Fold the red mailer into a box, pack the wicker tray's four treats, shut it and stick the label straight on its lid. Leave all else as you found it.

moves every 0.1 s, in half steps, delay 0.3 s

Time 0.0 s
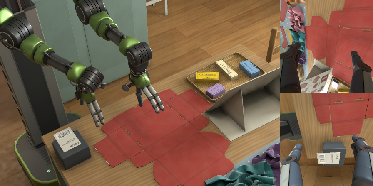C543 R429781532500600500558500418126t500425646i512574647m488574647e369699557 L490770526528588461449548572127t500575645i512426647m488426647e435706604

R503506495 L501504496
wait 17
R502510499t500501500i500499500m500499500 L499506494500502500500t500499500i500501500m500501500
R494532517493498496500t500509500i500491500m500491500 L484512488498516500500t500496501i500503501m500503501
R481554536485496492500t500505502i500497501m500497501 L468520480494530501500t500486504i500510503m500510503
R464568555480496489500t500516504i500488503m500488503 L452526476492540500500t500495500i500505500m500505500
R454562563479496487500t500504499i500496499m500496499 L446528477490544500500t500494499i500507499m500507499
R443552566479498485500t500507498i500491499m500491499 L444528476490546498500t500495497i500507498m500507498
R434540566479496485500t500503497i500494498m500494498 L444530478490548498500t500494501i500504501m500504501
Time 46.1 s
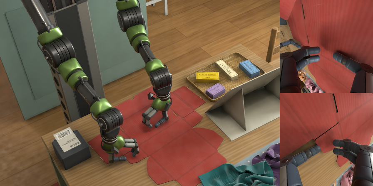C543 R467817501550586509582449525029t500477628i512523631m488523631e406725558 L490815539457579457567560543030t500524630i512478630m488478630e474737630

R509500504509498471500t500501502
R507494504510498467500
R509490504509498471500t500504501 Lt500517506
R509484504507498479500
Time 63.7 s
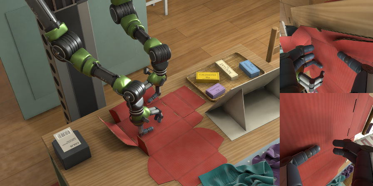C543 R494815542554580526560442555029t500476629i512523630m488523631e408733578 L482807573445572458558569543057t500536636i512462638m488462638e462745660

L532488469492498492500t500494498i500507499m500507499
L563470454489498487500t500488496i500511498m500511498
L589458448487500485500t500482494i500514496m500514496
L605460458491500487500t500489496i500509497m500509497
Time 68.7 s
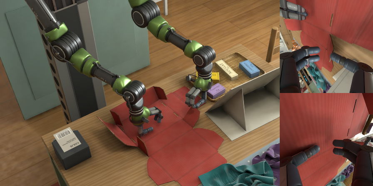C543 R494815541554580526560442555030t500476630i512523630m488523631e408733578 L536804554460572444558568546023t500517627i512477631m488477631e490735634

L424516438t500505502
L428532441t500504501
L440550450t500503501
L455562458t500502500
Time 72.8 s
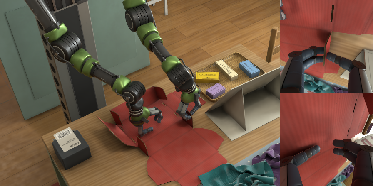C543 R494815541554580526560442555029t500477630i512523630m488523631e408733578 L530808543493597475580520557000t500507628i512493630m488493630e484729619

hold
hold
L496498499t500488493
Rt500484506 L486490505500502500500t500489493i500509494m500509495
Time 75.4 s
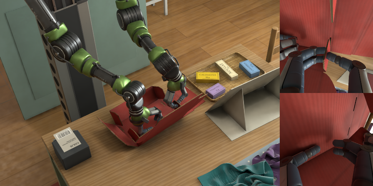C543 R494816541554580526560442555029t500477629i512523630m488523631e408733578 L517807561494596474579520558000t500507628i512492631m488493630e472741639

hold
hold
Rt500481507
hold
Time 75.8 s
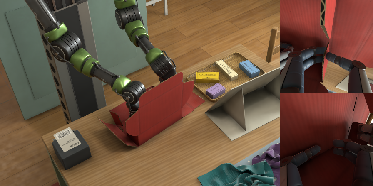C543 R494815541554580526560442555029t500477629i512523630m488523631e408733578 L514812564494597475579520558000t500506627i512492631m488492630e470742643

R500520498503500497500t500480507i500501501m500501500 Lt500492496i500512490m500508497
R500492498507514498500 Lt500490495i500514489m500509496
R499458496512528501500t500478506i500502500m500502499 Li500514488
R493436496514540501500 Lt500490495m500510496
R486426497516544502500 L498512501
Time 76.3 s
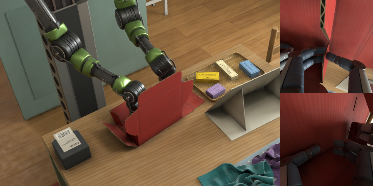C543 R494815541554580526560442555029t500477629i512523630m488523631e408733578 L514812564494597475579520558000t500506627i512492631m488492630e470742643

R478430507514544503500t500511497i500497499m500497499
R470436513516544504500t500509496i500503500m500503500
R457444524515544506500t500510494
R447450532516546504500t500505496i500505501m500505501
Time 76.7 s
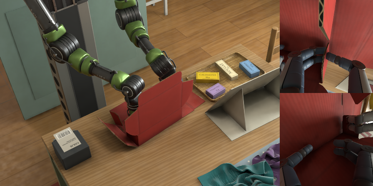C543 R493806541557579520570440539051t500456636i512524630m488524630e404736580 L514812564494597475579520558000t500506627i512492631m488492630e469742644

R435454540513546505500t500504498
R425460546514544503500t500499501i500501500m500501500 Li500515487m500510495
R419466546514544501500t500499501m500501500
R417474546513544497500t500499500i500502500m500502500
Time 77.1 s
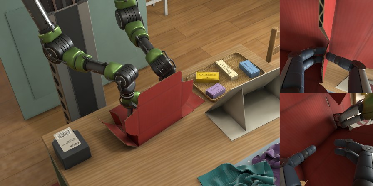C543 R487795544559580511578440514042t500467630i512527630m488527630e396740585 L514812564494597475578520558000t500506627i512492631m488493630e469742644

R416484539511544497500i500503500m500503500
R418494533512544495500t500499500i500505501m500505501
R417506529513544497500 L498514501
R414516524515544499500t500497502i500504503m500504503 L498516501t500491496
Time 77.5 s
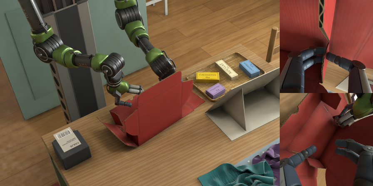C543 R474788552560580500579440488044t500467631i512528631m488528631e383744593 L514812565494597475579520558000t500506627i512492631m488493630e469742644

R409528519516544504500t500497503 L498518501
R408536513515544506500t500496504i500504504m500503504 L498520501
R413540501516544510500m500502503 L497520503
R420540489518542511500t500496505i500504505m500504505 L497520503
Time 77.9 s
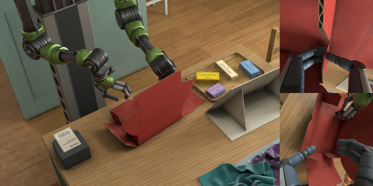C543 R459788557561579490572440464049t500466631i512533632m488533632e369745603 L514812565494597475578520558000t500506627i512492631m488493630e469742644

R425538471518542511500
R426536459515544506500t500497505i500503505m500503505 L500518502
R424534450512544503500t500498504i500502504m500502504 Lt500492497i500516486m500510496
R423534446510544502500t500497505i500503505m500503505
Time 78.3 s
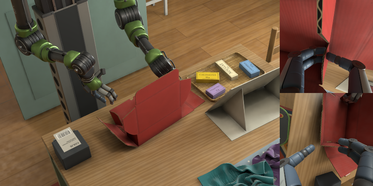C543 R443793558554583483562447442058t500462635i512537636m488537636e360745610 L513813565494596474579520558000t500506627i512492631m488493629e469742644

R423532444515542508500i500502504
R431528444518538513500
R455520458514526512500
hold
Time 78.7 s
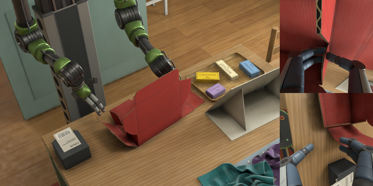C543 R430799550546585477546454424066t500458641i512541642m488541642e359744614 L513813565494596474579520558000t500506627i512492631m488493629e469742644

hold
R500504498
R502504499500500500500
Lt500493498i500516485
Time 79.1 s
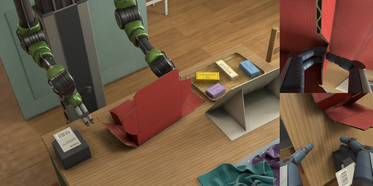C543 R421802543538590477534463413069t500457643i512542645m488542644e363745613 L513813565494596474579520558000t500506627i512492630m488493629e469742644

R517510480t500499501i500501501m500501501
R544520445498502500500
R561522435492498498500t500498502i500502502m500502502
R555514452483490496500
R543504486475480494500t500497501i500503501m500503501
